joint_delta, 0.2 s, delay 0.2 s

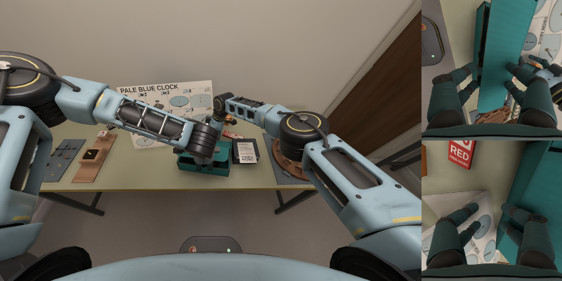R joints 81 0 -107 38 104 -60 -146, 610 -8 899, 10 21 -97, -99 -1 -11, 36, tips 19 -29 131, 19 23 130, -19 22 130, -19 -29 131. L joints 107 18 -115 120 70 -71 -72, 421 22 998, 41 1 -91, 91 2 41, 47, tips 18 31 132, 19 -32 131, -19 -33 131, -19 31 131. Torso joints 770. Base. Head 0 52. Camera 129 -2 1463, 61 0 -79, 0 -100 0

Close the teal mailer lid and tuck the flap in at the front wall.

R500506492521491516521516t500499500i500516503m500518502r500500500 L517533533492589518357501t501501499i500500500m500501499r500501500 B500500500 E500499
